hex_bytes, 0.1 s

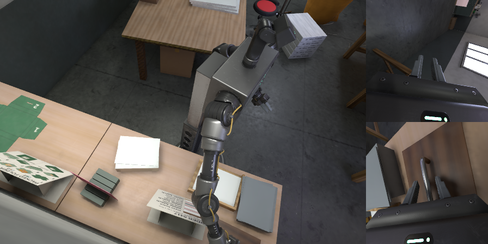R 400 1333 23, 59 80 8, -39 37 -84, 42. L 693 1176 844, 70 50 -50, 41 -86 -29, 22. Base. Camera 1386, 7 85 52, 100 -8 0

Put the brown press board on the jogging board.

8018018148008008009E8800800800800800800CCE800800800
